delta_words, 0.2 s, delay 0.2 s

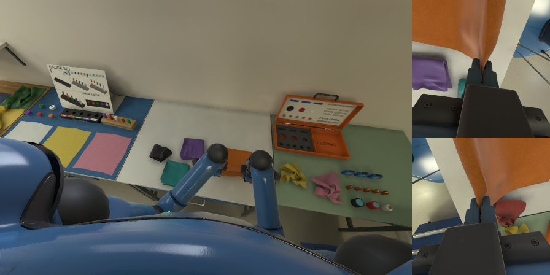R 194 729 236, 1 100 7, 18 -8 98, 7. L 46 730 262, 2 100 7, -17 7 -98, 7. Base. Head 10 58. Camera 1688, 0 85 53, 100 0 0

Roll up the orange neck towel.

R up 3 away 2 tipaway 1 close 2 L up 3 away 2 tipaway 1 close 2 B500500500 E501500
